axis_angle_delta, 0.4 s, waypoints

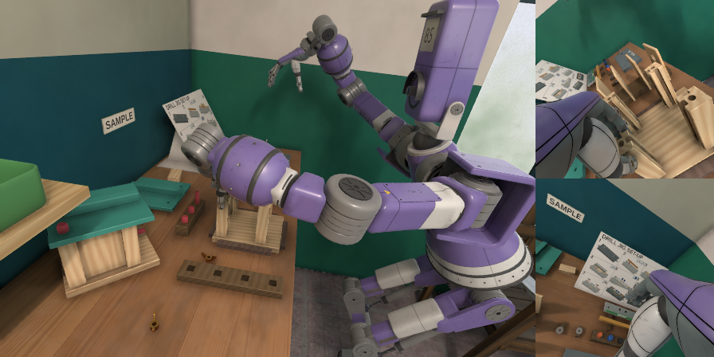R 526 -304 367, 0 0 -100, 97 -26 0, 96, tips 15 -12 123, 21 106 124, 4 106 125, -13 107 122. L 623 146 125, 0 -4 -100, 0 100 -4, 23, tips 15 -29 123, 23 -67 125, 6 -67 124, -10 -42 56. Base. Camera 472 753 516, 6 -89 -45, -99 -12 11

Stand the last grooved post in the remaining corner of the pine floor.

right position: 0.2 0.0 -0.1; rotation: -0.12 0.99 -0.01 0.1
left position: 0.0 0.1 -0.7; rotation: 0.63 0.76 -0.18 0.9; gripper: 0.8; thumb: 0.2 -2.0 -0.7; index: -0.1 1.0 -0.3; middle: 0.0 1.0 -0.3; ring: 0.0 -0.1 0.0
base: 0.0 0.0 0.0
